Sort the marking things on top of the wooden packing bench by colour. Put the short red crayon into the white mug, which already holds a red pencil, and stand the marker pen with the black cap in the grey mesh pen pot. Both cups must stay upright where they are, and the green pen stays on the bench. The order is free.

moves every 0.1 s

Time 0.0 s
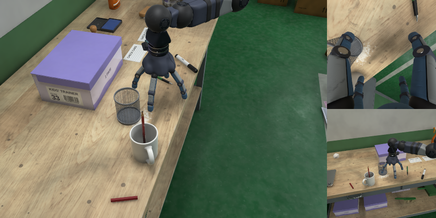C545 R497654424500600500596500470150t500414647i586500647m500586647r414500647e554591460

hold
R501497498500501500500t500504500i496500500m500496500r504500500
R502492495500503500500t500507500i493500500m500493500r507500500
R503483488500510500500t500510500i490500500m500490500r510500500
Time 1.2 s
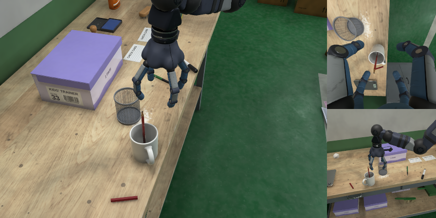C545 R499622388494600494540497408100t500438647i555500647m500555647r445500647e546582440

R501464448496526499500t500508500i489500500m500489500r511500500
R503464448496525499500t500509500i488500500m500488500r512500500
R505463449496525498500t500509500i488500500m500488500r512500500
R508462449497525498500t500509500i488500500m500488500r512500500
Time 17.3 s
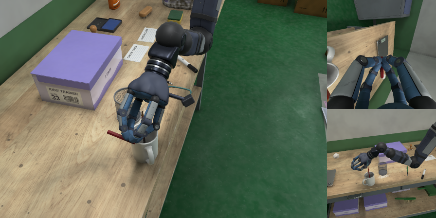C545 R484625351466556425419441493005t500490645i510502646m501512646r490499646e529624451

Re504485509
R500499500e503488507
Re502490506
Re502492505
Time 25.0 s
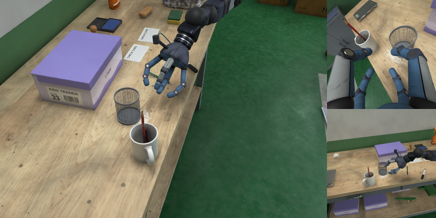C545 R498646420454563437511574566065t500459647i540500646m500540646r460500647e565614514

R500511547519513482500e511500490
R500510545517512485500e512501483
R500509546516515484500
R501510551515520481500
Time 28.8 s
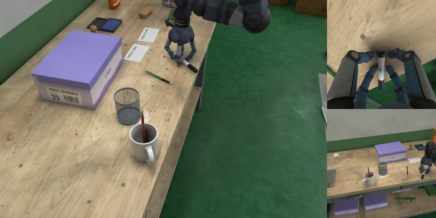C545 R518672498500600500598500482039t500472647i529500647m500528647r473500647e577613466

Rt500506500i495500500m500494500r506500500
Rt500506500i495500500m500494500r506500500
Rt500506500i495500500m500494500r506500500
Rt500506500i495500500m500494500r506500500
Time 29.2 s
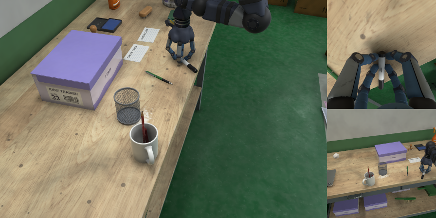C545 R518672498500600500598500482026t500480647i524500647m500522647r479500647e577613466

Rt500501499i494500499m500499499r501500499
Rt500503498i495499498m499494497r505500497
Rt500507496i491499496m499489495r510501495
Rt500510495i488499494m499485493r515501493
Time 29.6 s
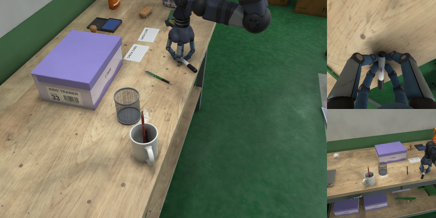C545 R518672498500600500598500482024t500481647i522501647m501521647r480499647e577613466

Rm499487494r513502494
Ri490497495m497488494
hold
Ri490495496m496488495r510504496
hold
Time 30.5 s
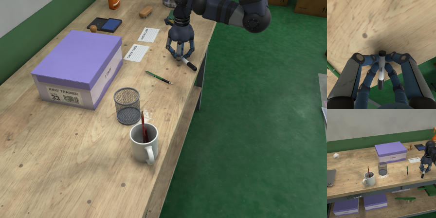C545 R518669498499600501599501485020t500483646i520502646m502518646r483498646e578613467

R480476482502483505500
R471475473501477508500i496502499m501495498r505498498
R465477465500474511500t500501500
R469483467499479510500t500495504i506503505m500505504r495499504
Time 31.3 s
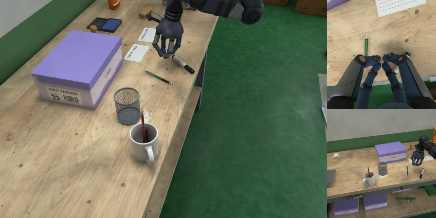C545 R502657482483598500595517525009t500487647i515500646m500512646r488500646e577615485

Rt500505500i496500500m500496500r505500500
Rt500505500i495500500m500494500r505500500
Rt500501500i499500500m500499500r501500500
R501500501t500495499i503500500m500505499r495500499
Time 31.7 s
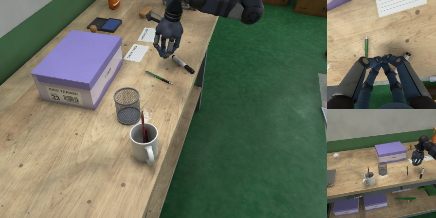C545 R502657482483598499595517525003t500491647i511500647m500510648r490500648e577615485

R502499502500502499500t500491499i507500500m500508499r492500499
R503498504500504498500t500489500i510500500m500511500r489500500
R505498506500506498500t500488500i511500500m500512500r488500500
R508499509500508497500t500489500i512500500m500512500r487500500
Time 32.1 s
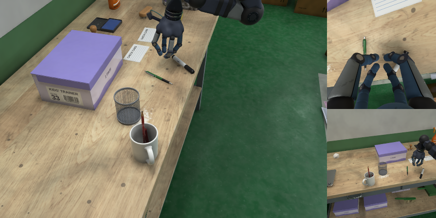C545 R503657484484599500597515520024t500479647i520500647m500520647r480500647e577615484

R510500512499510496500t500489500i512500500m500512500r488500500
R511502514499511495500t500489500i513500500m500513500r487500500
R514504515500513494500t500488500i512500500m500513500r488500500
R514506515500513494500t500490500i511500500m500511500r489500500
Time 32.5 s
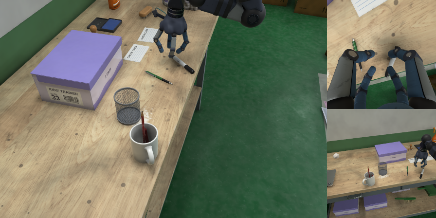C545 R508657489491600501600509504053t500465647i534500647m500534647r466500647e577615479

R512507514500512495500
R510507512499510496500t500497500
R509507510499508497500
R507506508500507497500
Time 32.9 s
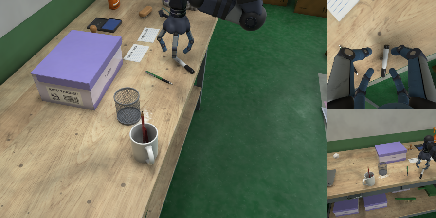C545 R513660495497600500599503488066t500459647i541500647m500541647r459500647e576615473

R506504506500506498500
R503502504500504499500
R503502503500502499500
hold
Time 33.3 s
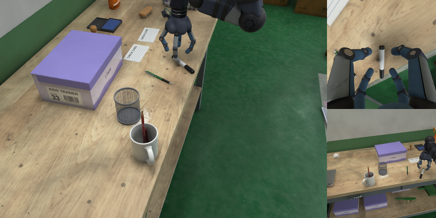C545 R515662496499600500598501482066t500459647i541500647m500541647r459500647e575615471

hold
hold
hold
hold
R500503500t500503500i498500500m500497500r503500500
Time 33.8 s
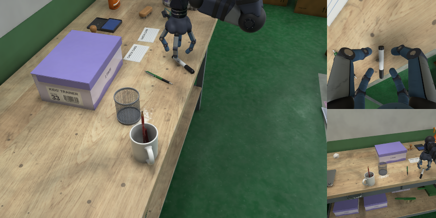C545 R515662497500600500598500482066t500459647i541500647m500541647r459500647e575615471

R500507499t500505500i495500500m500495500r505500500
R500514499t500505500m500495500r505500500
R500518499t500505500i495500500m500495500r505500500
R500518500t500501500i499500500m500498500r502500500
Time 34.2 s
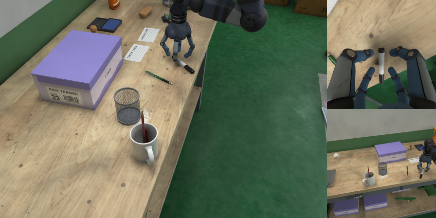C545 R515668496500600500598500482054t500465647i536500647m500535647r464500647e576614471

R500515500t500505498i493500498m500493498r507500498
R500511500t500501500i499500500m500499500r501500500
R500507500t500502500i498500500m500498500r502500500
Rt500504500i495500499m500494499r506500499
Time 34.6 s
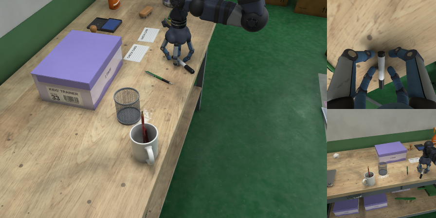C545 R515672496500600500598500482050t500467646i533500646m500533646r467500646e577614470

Rt500500501i500500501m500501500r500500501
Rt500500501i500500501m500500501r500500501
Rt500502501i498500501m500498501r502500501
Rt500506500i495500500r505500500
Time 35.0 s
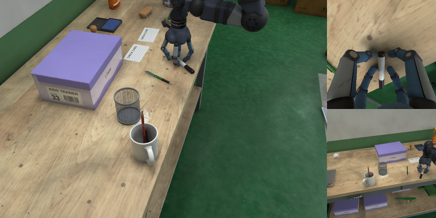C545 R515672497500600500598500482045t500470647i531500647m500530647r470500647e577614470

Rm500495500r506500500
Rt500506500i495500500m500495500r506500500
Rt500506500i495500500m500495500r505500500
Rt500506500i495500500m500495500r506500500
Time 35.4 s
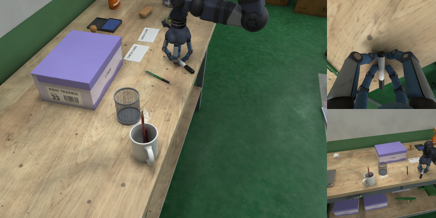C545 R515672497500600500598500482031t500478647i525500647m500525647r476500647e577614470

Rt500506500i495500500m500495500r506500500
Rt500506500i495500500m500495500r506500500
Rt500501500i499500500m500499500r506500500
Rt500504498i495500498m500495498r505500498
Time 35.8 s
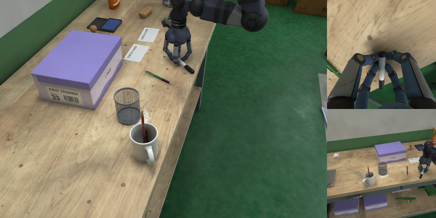C545 R515672497500600500598500482026t500481648i523501647m501523648r481500648e577614470

Rt500507496i490499495m499490495r509501495
Rt500510495i486499493m499486493r512501493
Ri487498494
Ri488497495r510503495
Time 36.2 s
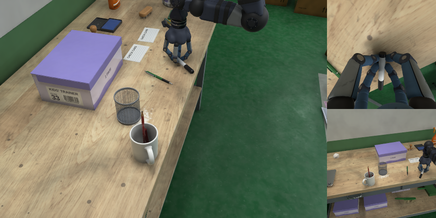C545 R515672497500600500598500482020t500483646i519503645m502519645r484498645e577614470

Ri490495496m496490496
hold
R500499500
R499494499500499500500i491493496r509505496
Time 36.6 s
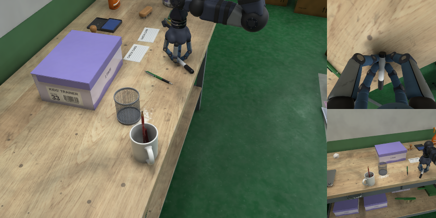C545 R515672497500600500598500482020t500483646i519503645m502519645r484498645e577614470

R496487497501497501500
R489480490501490503500
R481476481502482506500i491492496m495490496r509506496
R473475472502476509500
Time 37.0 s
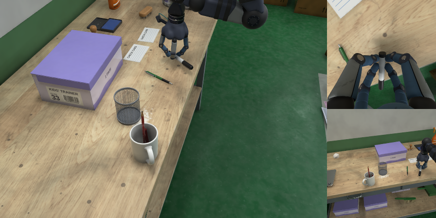C545 R509663491493600502600507501020t500483646i519502645m502519646r483499646e578614476

R467476464501472512500
R464477458499472514500i491491495m494490495r509506495
R465478454497474514500
R467478452496475514500
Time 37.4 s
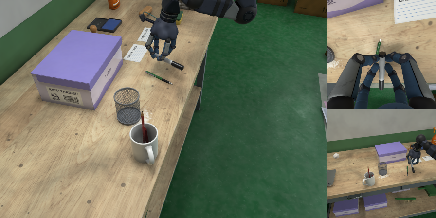C545 R496655475477597497591523535020t500483646i520502645m502519646r484499645e572617489

R468478450496476515500i490491496m493491495r509507495
R471477448495478516500
R474475448494479517500
R477473448493479518500
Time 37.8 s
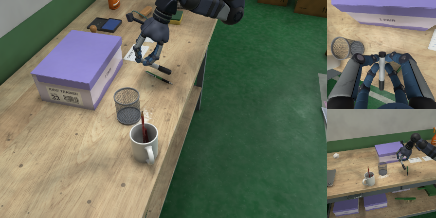C545 R482643451457588479564546561020t500483646i520502646m502519645r484499645e562619492

R480471448492479520500t501507496m492490496r509508496
R483469450491480523500
R486468455491482524500
R491475466493486521500
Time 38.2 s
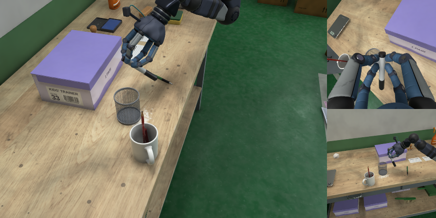C545 R474630431441568456528568568020t500483646i519502646m502519646r483499646e558620494

R494482477495490517500e508499500
R499490486496493511500e509499499
R500496492497496506500e506498503
hold
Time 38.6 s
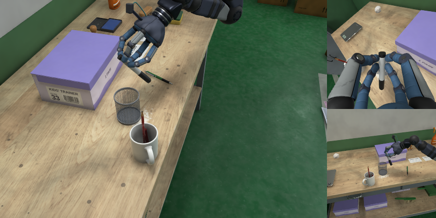C545 R473625426436557448513574566020t500483646i519502646m502519646r483499646e561619494

R500500499
hold
hold
R501499497498499501500e501499506
R502498495497499503500e503497512
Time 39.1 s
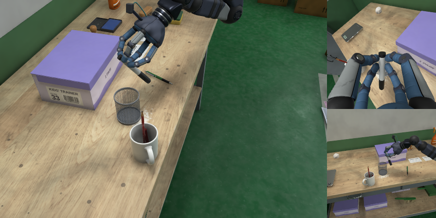C545 R473625426436556448512574566020t500483646i519502646m502519646r483499646e561619495

R502494491494497508500e505496516
R501490487493495513500
R498489484496492520500
R496490482499491525500
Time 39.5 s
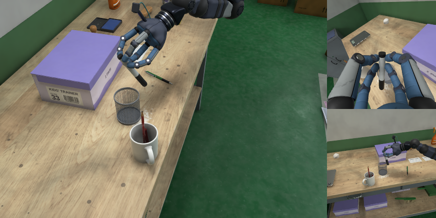C545 R474621420432540438492580560020t500483646i519502646m502519646r483499646e563618501

R496495486502492523500
R497501491504494519500
R497504495504496514500
R499504498502498508500
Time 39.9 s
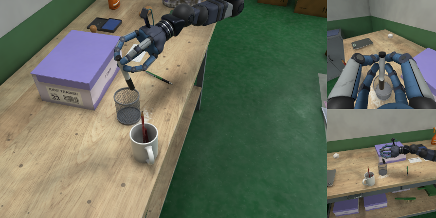C545 R472620415429523433466572561020t500483646i519502646m502519646r483499646e564617503

R500502500501499503500
hold
hold
Rt501507497m491490495
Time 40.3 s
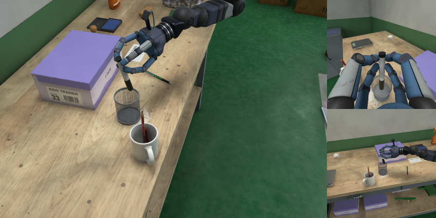C545 R472621415429521433462569562020t500483646i519502646m502519646r483499646e565617503

Rt501507497
Rt501507496
Rt501508496
Rt501508496
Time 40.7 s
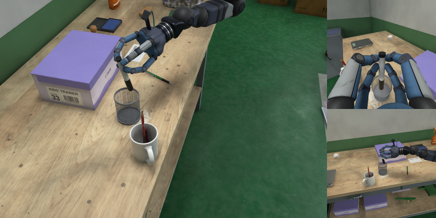C545 R472621415429521433462569561020t500483646i519502646m502519646r483499646e564617503

R500501500t501507497
R499504499499500501500t501507497
R498509499499500502500t501507497
R499519499t501508496
